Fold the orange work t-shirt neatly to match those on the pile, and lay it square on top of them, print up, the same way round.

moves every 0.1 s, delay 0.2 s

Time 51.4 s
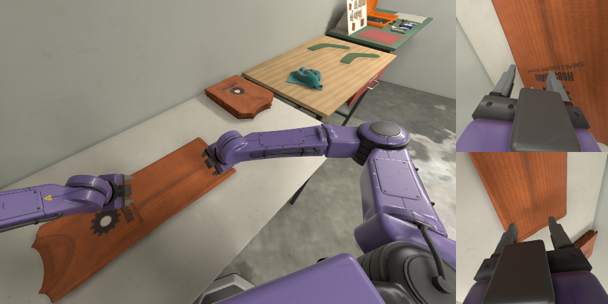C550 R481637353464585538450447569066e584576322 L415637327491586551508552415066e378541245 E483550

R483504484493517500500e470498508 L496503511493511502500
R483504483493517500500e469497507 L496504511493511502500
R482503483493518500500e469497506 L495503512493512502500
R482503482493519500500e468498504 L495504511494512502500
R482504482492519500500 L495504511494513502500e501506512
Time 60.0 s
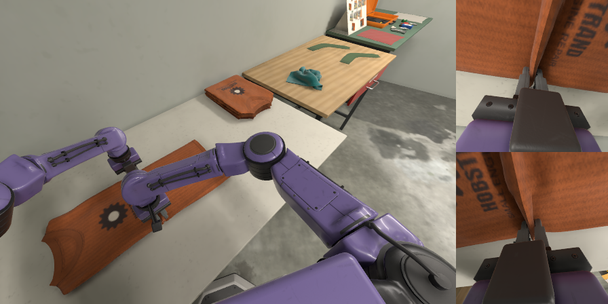C550 R440660311500600501576500565015e521582318 L404660354500600500424500435014e397569279 E483550

R500502501499500500493 L500503500500500500493
hold
hold
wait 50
R501499500 L499498500
R501495500e501500501 L499494500
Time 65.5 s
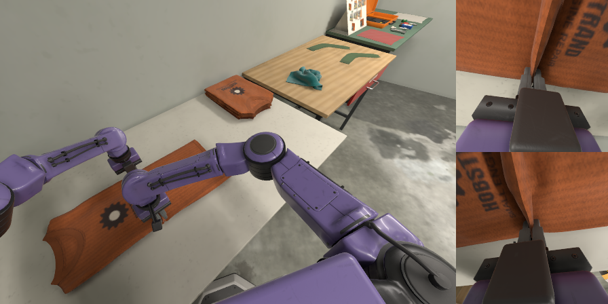C550 R440660311500600500576500565008e521582318 L404660354500600500424500435008e397569279 E483550

R500491500 L499490500
R500488500 L500487500
R500484500 L501483500e495495496
R500480500 L500480500e496492496
R500476500 L500477500e496490496
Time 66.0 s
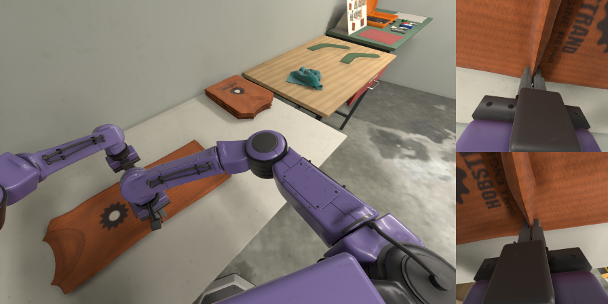C550 R441656311500600500576500565008e522581318 L404656354500600500424500435008e397567278 E483550

R500474499 L500474500e498485496
R500472500 L501472500e498486497
R501471499 L500470500
R501470499e502483501 L500470499
R500469500e501483500 L500468500
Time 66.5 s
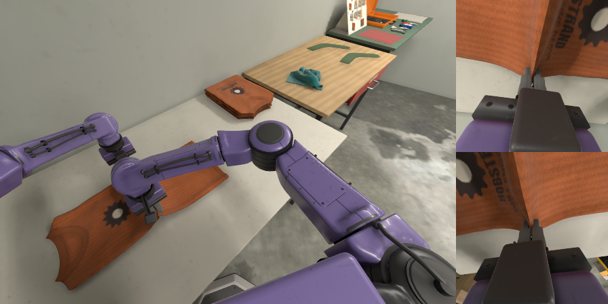C550 R441645311500600500576500565008e523574319 L404645354500600500424500435008e395561276 E483550

R500468500e503483500 L500467500
R500466500e501482499 L501466500
R500466500e502483499 L500466500
R500466499e501483498 L500466500
R500467499e502484498 L500467500
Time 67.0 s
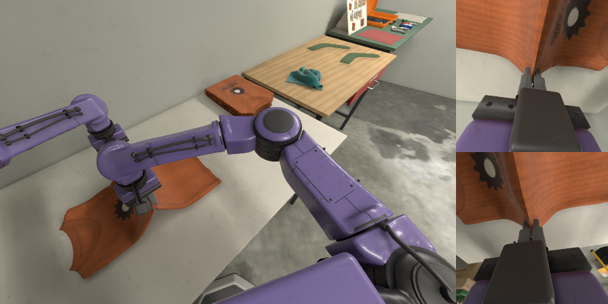C550 R441629311500600500576500565008e524566319 L404629354500600500424500435008e394554273 E483550

R500467500 L500468500
R500469500 L500468500
R500470500 L500469500
R500471499e500485496 L500471500
R500472500e500487496 L500473500
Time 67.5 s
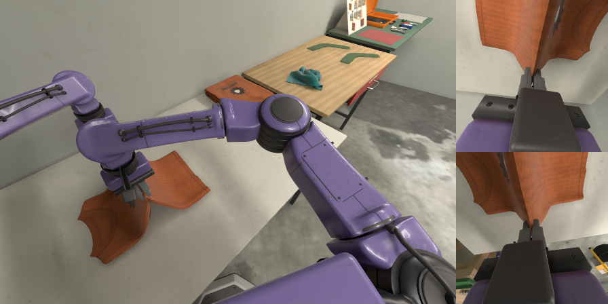C550 R441614311500600500576500565008e524558318 L404614354500600500424500435008e395548271 E483550

R501475500e500488496 L500475500
R500478500e500489496 L500478500
R500486500e499492497 L501485500
Re499497499
R501499500
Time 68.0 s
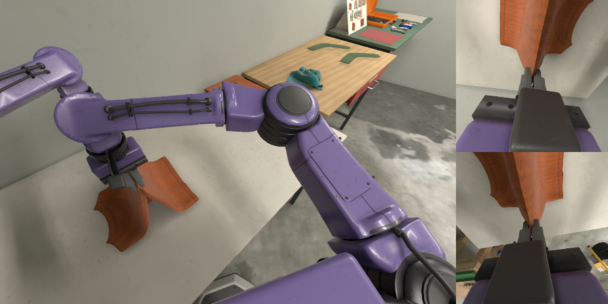C550 R441603311500600500576500565008e525551316 L404603354500600500424500435008e397543270 E483550

hold
hold
hold
hold
hold
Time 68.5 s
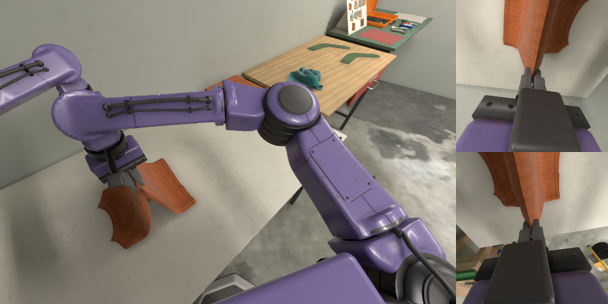C550 R441601311500600500576500565008e525550316 L404601354500600500424500435008e397543270 E483550

hold
hold
hold
hold
hold
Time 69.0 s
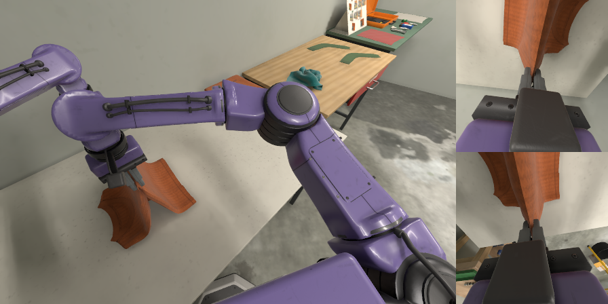C550 R441602311500600500576500565008e525550316 L404601354500600500424500435008e397543270 E483550

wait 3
R502489500 L502489500
R504478500 L504478500
R506470500e505485496 L506470500
R508471500e505487497 L508471499
R508472501e506488497 L507472499
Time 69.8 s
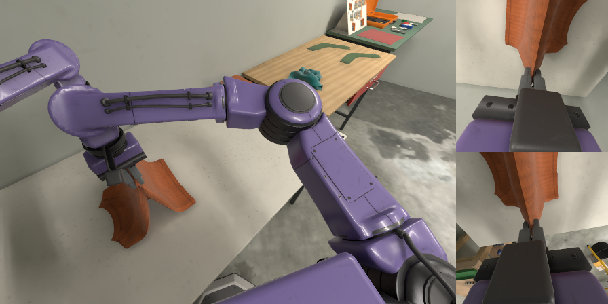C550 R442598311500600500576500565008e525548315 L405598354500600500424500435008e398542270 E483550

R508474502500499500500e507487497 L507474500500499500500
R509475501e507487497 L507476500
R510476501e508487497 L508476500499498500500
R512478501500498499500e509489498 L509477499500498500500
R513479502500497499500e510490498 L510479499500497500500
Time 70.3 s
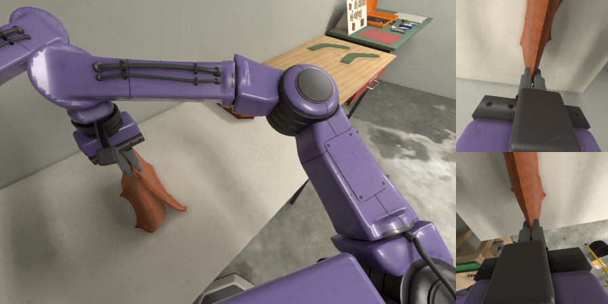C550 R445585311500600500575500566008e528542314 L408585354500600500424500434008e402537270 E483550

R515480504501495499500e511492500 L509480498500496499500
R516480505501494500500 L508480497500494499500
R518480506501493500500 L508481496501492499500
R520482507501492499500 L508482494501491500500
R521483508501491498500 L509483493501491499500
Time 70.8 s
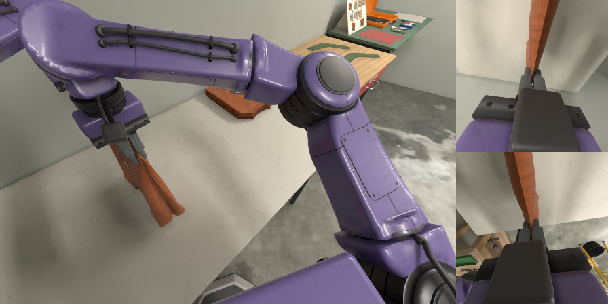C550 R451575313500600501572499570008e533537314 L412575354501600500428501430008e406534271 E483550

R522484508501490499500 L509483493501490499500
R521485508501489499500 L509485493501490499500
R521486509501489499500e516499503 L509486493501490499500
R522487510501489498500e515500503 L510488492501489499500
R522489511502489498500e516501503 L510488492502488498500
